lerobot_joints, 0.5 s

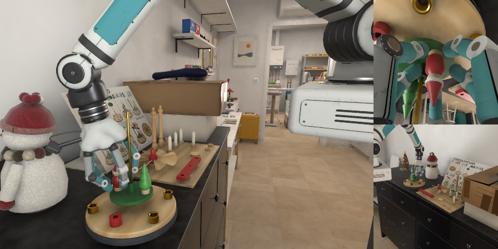R joints -34 50 89 -3 54 126, 512 293 1046, -16 -16 -97, 2 -99 16, 38, tips 0 -27 146, 26 -8 146, 16 21 146, -16 22 147, -26 -9 147. Torso joints 899. Base. Camera 113 638 1291, 50 -84 -22, -86 -52 0
{"j1.pos": -34.1, "j2.pos": 49.8, "j3.pos": 88.7, "j4.pos": -3.2, "j5.pos": 54.3, "j6.pos": 126.1, "grip.pos": 24, "thumb_x.pos": 0.0, "thumb_y.pos": -27.3, "thumb_z.pos": 146.2, "index_x.pos": 26.2, "index_y.pos": -8.4, "index_z.pos": 146.4, "middle_x.pos": 15.7, "middle_y.pos": 21.3, "middle_z.pos": 146.2, "ring_x.pos": -16.1, "ring_y.pos": 22.3, "ring_z.pos": 146.5, "little_x.pos": -25.7, "little_y.pos": -8.9, "little_z.pos": 146.7, "t1.pos": 899.3, "forward.pos": 0.0, "left.pos": 0.0, "turn_left.pos": 0.0}

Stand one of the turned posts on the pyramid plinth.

{"j1.pos": -34.0, "j2.pos": 44.6, "j3.pos": 89.9, "j4.pos": -3.1, "j5.pos": 58.3, "j6.pos": 125.7, "grip.pos": 24, "thumb_x.pos": 0.0, "thumb_y.pos": -27.0, "thumb_z.pos": 146.1, "index_x.pos": 26.2, "index_y.pos": -8.2, "index_z.pos": 146.4, "middle_x.pos": 15.9, "middle_y.pos": 21.5, "middle_z.pos": 146.4, "ring_x.pos": -15.8, "ring_y.pos": 21.8, "ring_z.pos": 146.6, "little_x.pos": -26.0, "little_y.pos": -8.8, "little_z.pos": 146.1, "t1.pos": 899.2, "forward.pos": 0.0, "left.pos": 0.0, "turn_left.pos": 0.0}
